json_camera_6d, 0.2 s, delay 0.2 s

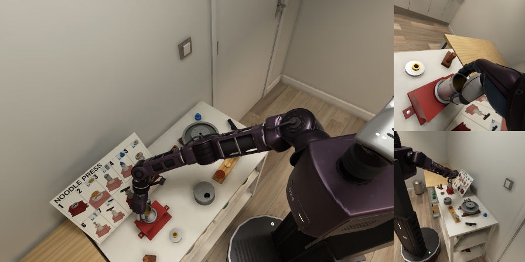R -206 330 958, 7 59 80, -25 79 -56, 42, tips 13 12 105, 20 67 106, 5 67 105, -8 34 54, -18 33 49. Base. Camera 1097, -7 -59 -80
{"arm": {"position": [-0.206, 0.330, 0.958], "rotation": [0.967, 0.156, -0.201, -0.245, 0.789, -0.564], "gripper": 0.042, "thumb": [0.013, 0.012, 0.105], "index": [0.020, 0.067, 0.106], "middle": [0.005, 0.067, 0.105], "ring": [-0.008, 0.034, 0.054], "little": [-0.018, 0.033, 0.049]}, "base": [0.000, 0.000, 0.000]}

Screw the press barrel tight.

{"arm": {"position": [-0.206, 0.329, 0.959], "rotation": [0.734, 0.516, -0.441, -0.676, 0.619, -0.400], "gripper": 0.026, "thumb": [0.017, 0.055, 0.088], "index": [0.017, 0.042, 0.099], "middle": [0.005, 0.045, 0.099], "ring": [-0.008, 0.034, 0.051], "little": [-0.017, 0.033, 0.046]}, "base": [0.000, 0.000, 0.000]}
